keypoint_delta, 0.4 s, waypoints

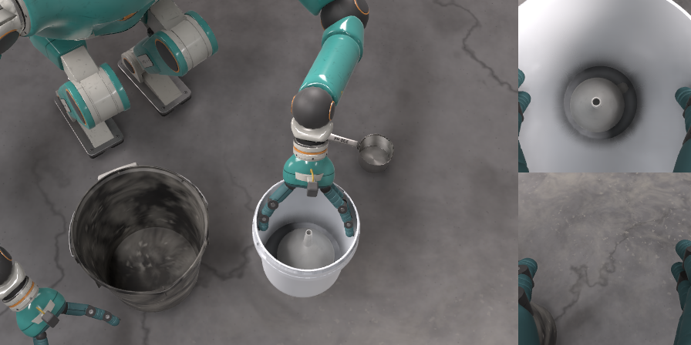R -304 1495 349, 61 64 -46, -60 -1 -80, 126, tips 0 -75 146, 12 74 147, -12 74 147. L 95 1408 558, -2 80 -60, -100 0 4, 126, tips 0 77 143, 12 -80 143, -12 -79 143. Camera 1829, 1 90 43, 100 -1 0

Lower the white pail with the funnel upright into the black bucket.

R500500500i500500500m500500500 L431459489479499526473500476t500515492i500489494m500490494
